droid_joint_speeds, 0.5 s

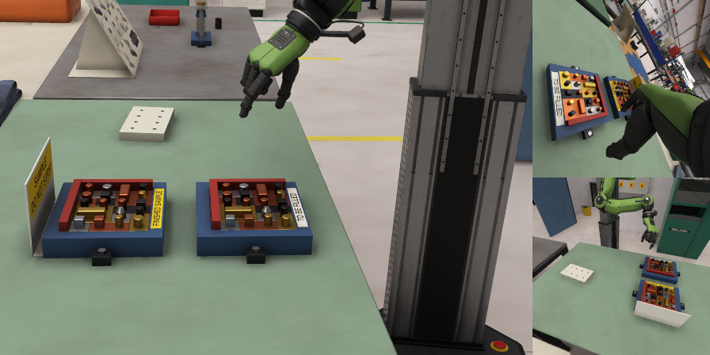R joints -2 38 107 -85 42, 430 -445 172, -15 -24 -96, 78 -62 3, 49, tips 15 3 125, 15 91 126, 6 43 74, -10 40 66. Torso joints 933. Base. Camera 1646 -341 558, -92 -7 -39, -9 99 4

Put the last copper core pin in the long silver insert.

done
